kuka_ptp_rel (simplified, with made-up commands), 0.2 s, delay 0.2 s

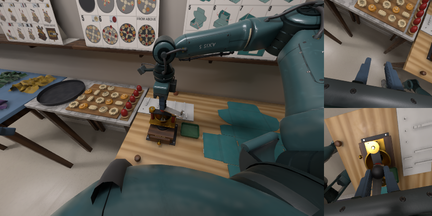R joints 115 39 -110 112 -74 79 9, 412 -141 218, 0 1 -100, 85 -52 0, 27. L joints 66 90 -46 131 -90 77 25, 395 326 281, 48 -15 -86, -30 -95 0, 32. Torso joints 440. Base. Head -20 46. Camera 105 -27 529, 66 -24 -72, -34 -94 0

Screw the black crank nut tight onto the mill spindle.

R: PTP_REL {A1 1.95, A2 -0.44, A3 -2.42, A4 0.17, A5 1.42, A6 -1.82, A7 21.72}
R: GRIP(14.9)
L: PTP_REL {A1 -0.02, A2 0.07, A3 -0.01, A4 0.08, A5 -0.01, A6 -0.07, A7 0.03}
